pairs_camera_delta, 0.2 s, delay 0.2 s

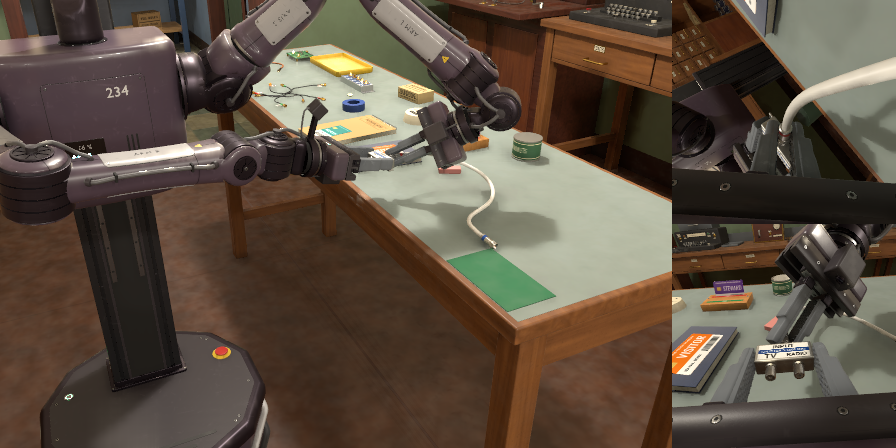R 73 -120 1141, 86 -4 52, 49 40 -78, 54. L 108 -125 1160, -85 36 39, 33 93 -14, 11. Camera 1312, -2 -88 -47

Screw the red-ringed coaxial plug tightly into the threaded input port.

R: position x=+0 y=+0 z=+0 rotation rx=+0.1 ry=+0.0 rz=-0.1 grip=-10 | L: position x=+0 y=+0 z=+0 rotation rx=-9.1 ry=+2.4 rz=-4.1 grip=-3
